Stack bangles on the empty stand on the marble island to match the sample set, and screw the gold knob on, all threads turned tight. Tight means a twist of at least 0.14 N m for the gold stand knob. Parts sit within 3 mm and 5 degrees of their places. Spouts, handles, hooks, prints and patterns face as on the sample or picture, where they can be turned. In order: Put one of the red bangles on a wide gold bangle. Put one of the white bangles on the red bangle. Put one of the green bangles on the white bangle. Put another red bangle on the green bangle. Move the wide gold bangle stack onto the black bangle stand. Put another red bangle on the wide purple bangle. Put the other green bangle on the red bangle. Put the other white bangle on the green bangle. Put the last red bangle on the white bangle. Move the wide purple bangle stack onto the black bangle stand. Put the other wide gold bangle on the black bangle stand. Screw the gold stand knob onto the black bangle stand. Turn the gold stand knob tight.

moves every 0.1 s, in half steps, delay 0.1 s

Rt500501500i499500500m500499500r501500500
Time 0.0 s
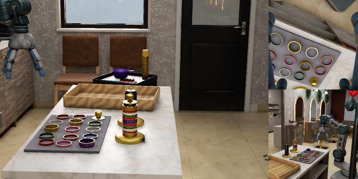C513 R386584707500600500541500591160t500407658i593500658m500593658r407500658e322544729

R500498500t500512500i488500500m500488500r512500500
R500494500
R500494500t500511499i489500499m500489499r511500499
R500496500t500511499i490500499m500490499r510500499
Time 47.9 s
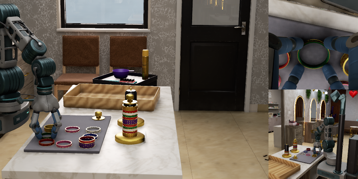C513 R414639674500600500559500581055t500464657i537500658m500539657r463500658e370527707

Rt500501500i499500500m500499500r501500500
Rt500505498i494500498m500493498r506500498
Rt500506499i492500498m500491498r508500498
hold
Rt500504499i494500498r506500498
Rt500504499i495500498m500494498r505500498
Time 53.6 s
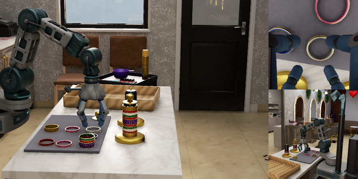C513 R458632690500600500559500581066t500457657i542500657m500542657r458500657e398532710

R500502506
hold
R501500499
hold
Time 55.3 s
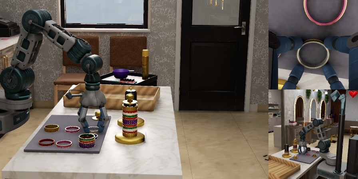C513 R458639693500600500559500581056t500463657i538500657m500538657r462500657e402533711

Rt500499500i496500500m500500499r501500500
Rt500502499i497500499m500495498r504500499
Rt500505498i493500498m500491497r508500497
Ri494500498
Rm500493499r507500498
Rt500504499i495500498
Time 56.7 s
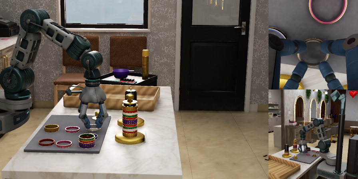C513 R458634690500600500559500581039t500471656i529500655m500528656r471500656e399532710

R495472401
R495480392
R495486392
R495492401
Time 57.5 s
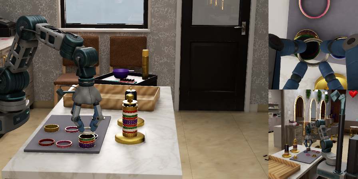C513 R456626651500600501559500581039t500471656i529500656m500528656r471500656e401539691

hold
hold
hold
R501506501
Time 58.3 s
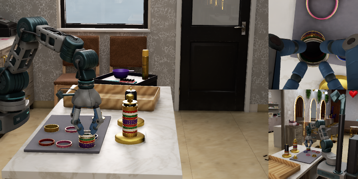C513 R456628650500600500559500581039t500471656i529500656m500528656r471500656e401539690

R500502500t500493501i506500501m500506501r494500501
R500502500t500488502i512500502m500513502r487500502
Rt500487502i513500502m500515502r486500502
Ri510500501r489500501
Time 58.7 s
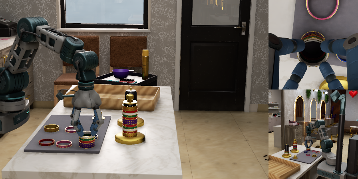C513 R456629650500600500559500581049t500465657i533500656m500532656r467500656e402539690

Rt500497500i504500500m500505500r496500500
Rt500501500m500501500r499500500
Rt500501500
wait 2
R499488501500508500500
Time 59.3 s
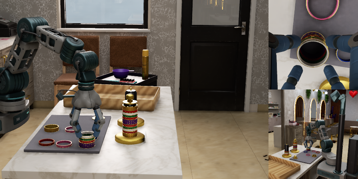C513 R456629650500600500559500581065t500458657i542500657m500542657r458500657e402539690

R493476501500518500500
R476476504500522500500
R453488506500522500500
R426500509500524500500
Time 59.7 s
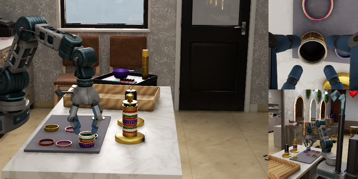C513 R453625650500600500568500573065t500458657i542500657m500542657r458500657e397536692

R408510513500524500500
R399518515500522500500
R401522514501522501500
R408524513501522501500
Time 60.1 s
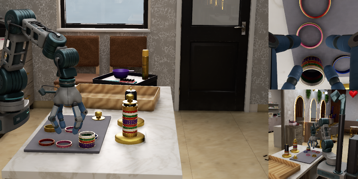C513 R436627653501600499579500562065t500458657i542500657m500542657r458500657e387531696

R420522512501520501500e450490511
R442516508501514501500
R463510505
R483504502
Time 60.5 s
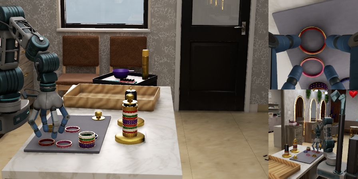C513 R419632655500600500587500550065t500458657i542500657m500542657r458500657e375529699

hold
hold
R500500500
R500504500
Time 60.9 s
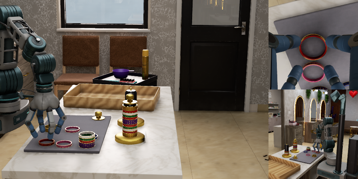C513 R417632655500600500587500550065t500458657i542500657m500542657r458500657e375529699

R500516500
R500528500
R500532500
R500528500
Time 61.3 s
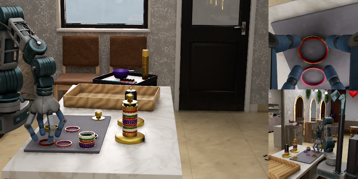C513 R417637655500600501587500550065t500458657i542500657m500542657r458500657e377529697

R500516500
hold
hold
Rt500505500i496500500m500495500r504500500
hold
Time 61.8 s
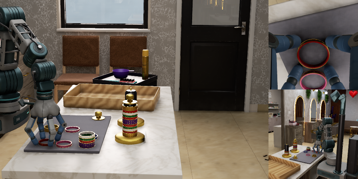C513 R417639655500600500587500550063t500459657i541500657m500541657r458500657e378530696

Rt500505500i496500500r504500500
Rt500505500i496500500m500495500r504500500
Rt500501500i496500500m500500501r504500500
Rt500499500i500500501r504500500
Rt500504499i497500499m500495498r503500499
Rt500507498i492500498m500490497r507500498
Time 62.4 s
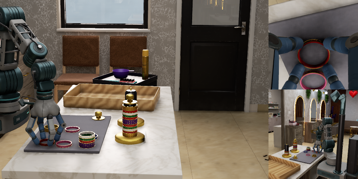C513 R417639655500600500587500550057t500463658i538500658m500539658r463500658e378530696

hold
Ri493500498m500492498r507500498
Rt500503499
Rt500504500i495500499m500494499r505500499
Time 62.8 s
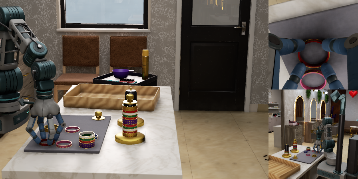C513 R417638655500600500587500550044t500469656i532500656m500531656r468500656e378530696

Rt500504499i495500499m500495499r505500499
Rt500504499i495500498m500494498r505500498
Rt500503499i494500498m500493498r506500498
Rt500504498i492500497m500491497
Rt500505498i491500497m500490496r508500497
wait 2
R500490500
R506472500
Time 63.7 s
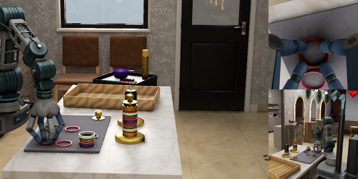C513 R417638655500600500587500550040t500471655i530500655m500530656r471500655e378530696

R523452498
R544444494
R570450489
R588462486
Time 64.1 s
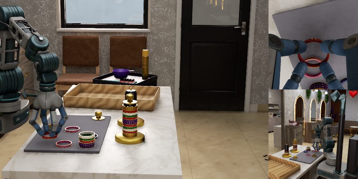C513 R424628654500600500587500550040t500471655i530500656m500530656r471500655e379530698

R599476486
R602486486
R595494487
R582498488
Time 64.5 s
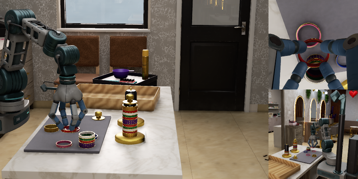C513 R444623651499600501587500550040t500471655i530500656m500530656r471500655e394535693

R560500491
R540502493
R520502498
hold
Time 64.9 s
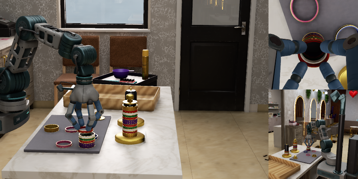C513 R456624650499600501587500550040t500471655i530500656m500530656r471500655e401539691

hold
R499498499499500499500
hold
R500500500
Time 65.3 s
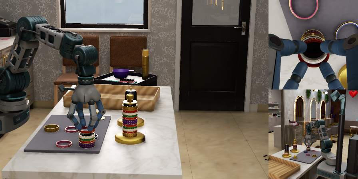C513 R456624650500600500587500550040t500471655i530500656m500530656r471500655e401538691

R500508500
R499514499
R499514499
R499510499
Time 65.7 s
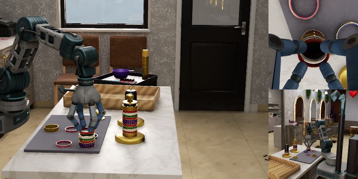C513 R456625649500600500587500550040t500471655i530500656m500530656r471500655e401539691

R500506500t500501500i496500499m500495499r503500499
R500504500t500491501i506500501m500506501r493500501
Rt500485502i513500502m500513502r486500502
Rt500485502i515500502m500515502r485500502
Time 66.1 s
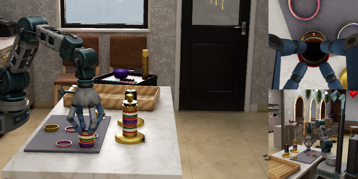C513 R456627649500600500587500550045t500467656i531500656m500531656r469500655e401539691

Ri514500501m500513501
Rt500497500i506500500m500505500
Ri501500500
hold
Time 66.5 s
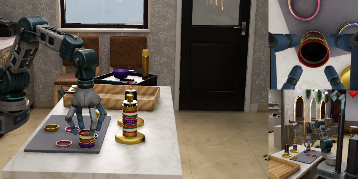C513 R456627649500600500587500550070t500455657i545500657m500545657r456500657e401539691

hold
R501514501
R501532501
R501546501
R499550501
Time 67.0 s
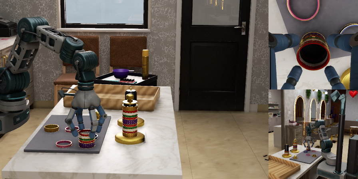C513 R456631649500600500587500550070t500455657i544500657m500545657r456500657e403540690

R499542501
R500528500
R500514500
hold
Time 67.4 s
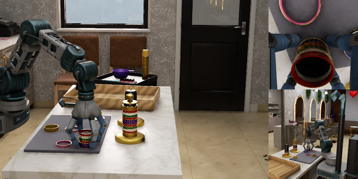C513 R456639650500600500587500550070t500455657i544500657m500545657r456500657e404542688

hold
Rt500505500i495500500m500495500r504500500
hold
Rt500505500r504500500
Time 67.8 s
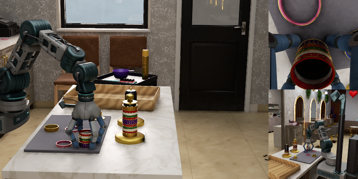C513 R456639650500600500587500550063t500459657i541500657m500541657r458500657e405542688

Rt500505500i495500500m500495500r504500500
Rt500505500r504500500
Rt500499500i496500500m500496500r504500500
Rt500498500i501500500m500501500r501500500
Rt500504499i496500499m500495499r504500499
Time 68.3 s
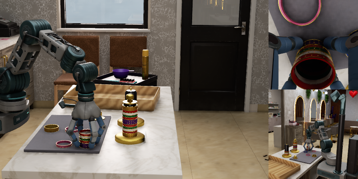C513 R456639650500600500587500550058t500461658i538500658m500538658r462500657e404542688

Rt500508498i490500497m500490497r509500497
Rt500510497i486500496m500487496r512500496
hold
Ri488500496m500488496
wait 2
R500482500
R503460503
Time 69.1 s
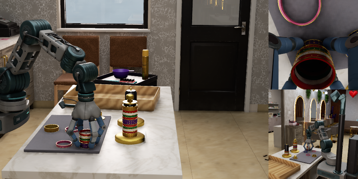C513 R456639650500600500587500550054t500464657i536500657m500537657r463500657e405542688

R509432516
R516414532
R524408549
R532414563
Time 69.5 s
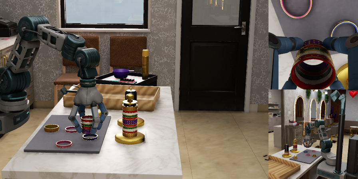C513 R459622656501600500587500550054t500464657i536500657m500537657r463500657e401537695

R537424572
R541434579
R546442583
R547448588
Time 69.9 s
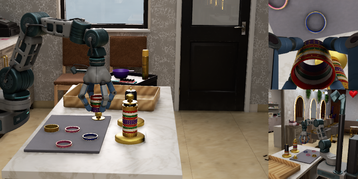C513 R467608670500600500587500550054t500464657i536500657m500537657r463500657e402535702

R547452591
R547456591
R548462592
R551468595
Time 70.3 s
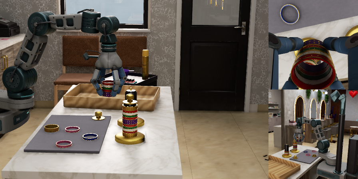C513 R477599689500600500587500550054t500464657i536500657m500537657r463500657e407535711

R551474598
R551480598
R549488596
R549496593
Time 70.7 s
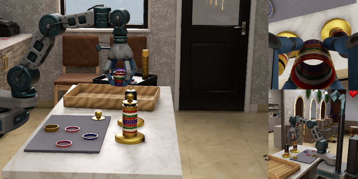C513 R487594709500600500587500550054t500464657i536500657m500537657r463500657e416538720

R546508583
R536520568
R523528542
R511526520
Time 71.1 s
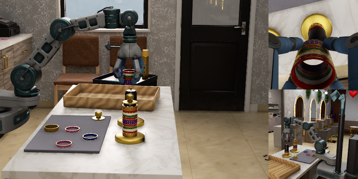C513 R496597726500600500587500550054t500464657i536500657m500537657r463500657e425543730

R504516507
R500506500
R500500500
hold
R500500500
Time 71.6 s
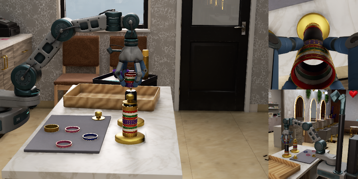C513 R497599727500600500587500550054t500464657i536500657m500537657r463500657e425543730

R497514500
R497530500
R499546499
R500554500
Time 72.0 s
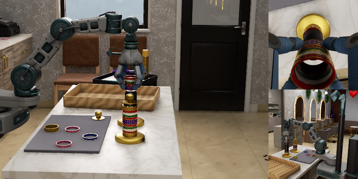C513 R497605727500600500587500550054t500464657i536500657m500537657r463500657e425543730

R500558500i488501496m499488496r511501497
R499558501
R500556500i488501496m499488496r511501497
R500552500i488501496m499488496r511501497
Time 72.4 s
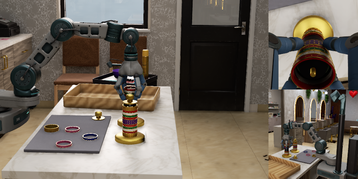C513 R497616727500600500587500550054t500464657i536500657m500537657r463500657e425543730

R499542499i488501496m499488496r511501497
R499528499t500506498i491501497m499491497r508501497
R500514500t500502499i497500499m500497499r503500499
Rt500499500i501500500m500501500r499500500
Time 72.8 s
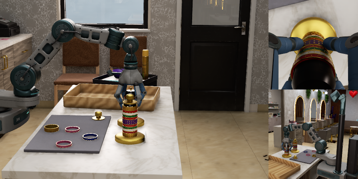C513 R497625727500600500587500550055t500464657i537500657m500537657r463500657e426544729

Rt500497500i503500500m500503500r497500500
Rt500495500i505500500m500505500r495500500
Rt500494500i506500500m500506500r494500500
Rm500504500r496500500
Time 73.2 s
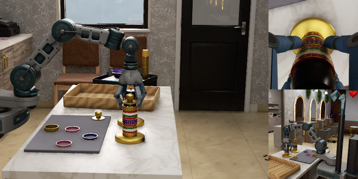C513 R497625727500600500587500550065t500458657i541500657m500542657r458500657e426544729

hold
hold
hold
R499482499
R499460499
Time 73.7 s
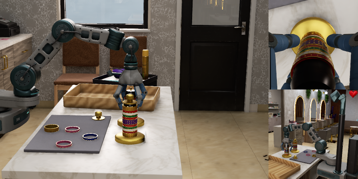C513 R497624727500600500587500550069t500456657i544500657m500544657r456500657e426544729

R500430500
R500410500
R500404500
R496410498
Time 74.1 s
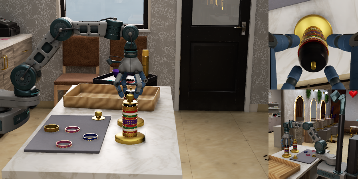C513 R497609727501600500587500550069t500456657i544500657m500544657r456500657e424542730

R487430495
R473452489
R450476479
R429494471
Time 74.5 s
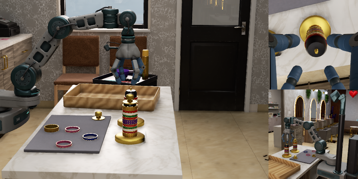C513 R491595725501600500587500550069t500456657i544500657m500544657r456500657e419539729

R410510466e412458470
R403524465e406462470
R402534460
R402540463
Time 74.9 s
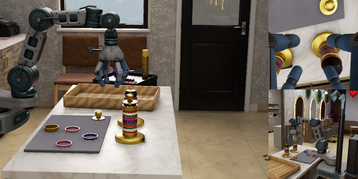C513 R471600717501600500587499550069t500456657i544500657m500544657r456500657e399530724

R405546463
R405548463
R405550463
R406550465
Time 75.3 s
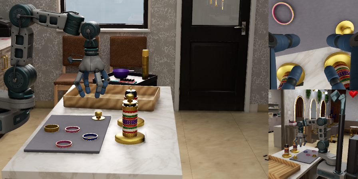C513 R454609710501600500587499550069t500456657i544500657m500544657r456500657e386528721

R408552463
R411552463
R409554465
R410554466
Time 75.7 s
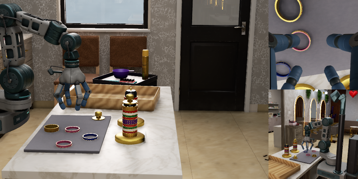C513 R432621702501600500587499550069t500456657i544500657m500544657r456500657e367528719

R418550468
R430544472e459504483
R448534480e466500461
R464524485e475496453
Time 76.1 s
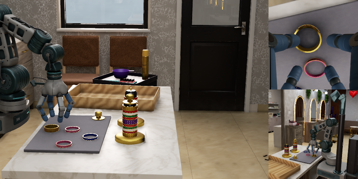C513 R418630697501600500587500550069t500456657i544500657m500544657r456500657e359529717

R482512492e487498468
hold
hold
hold
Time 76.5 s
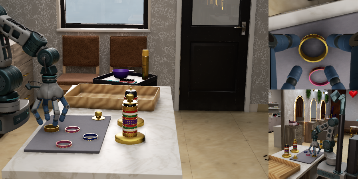C513 R415632695500600500587500550069t500456657i544500657m500544657r456500657e356528711

R499514499e512498489
R500530500e520496478
R500534500e525496477
R500528500e520498484
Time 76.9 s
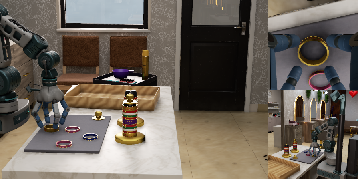C513 R415637695500600500587500550069t500456657i544500657m500544657r456500657e359528707

R500516500e512500492
hold
hold
Rt500504500i495500500m500495500r504500500
